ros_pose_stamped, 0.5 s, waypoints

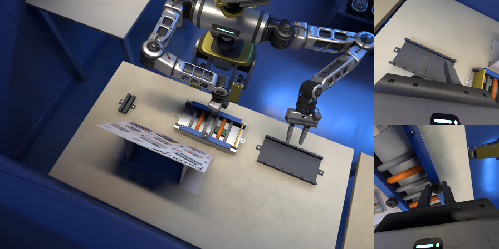R 343 64 915, 0 0 -100, -98 21 0, 27. L 403 402 1001, 70 12 -71, 17 -99 0, 39. Base. Camera 889 117 1979, -37 -13 -92, -35 94 1
right_pose: {position: {x: 0.3425, y: 0.0644, z: 0.9155}, orientation: {x: -0.630, y: 0.776, z: 0.002, w: 0.001}}
right_gripper: {position: 0.0267}
left_pose: {position: {x: 0.4030, y: 0.4020, z: 1.0008}, orientation: {x: -0.921, y: -0.077, z: -0.381, w: 0.034}}
left_gripper: {position: 0.0393}
base: {forward: 0.0000, left: 0.0000, turn_left: 0.000}

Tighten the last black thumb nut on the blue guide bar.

right_pose: {position: {x: 0.3424, y: 0.0643, z: 0.9148}, orientation: {x: -0.226, y: 0.974, z: 0.002, w: 0.001}}
right_gripper: {position: 0.0005}
left_pose: {position: {x: 0.4033, y: 0.4018, z: 1.0006}, orientation: {x: -0.921, y: -0.077, z: -0.381, w: 0.034}}
base: {forward: -0.0001, left: 0.0000, turn_left: 0.000}
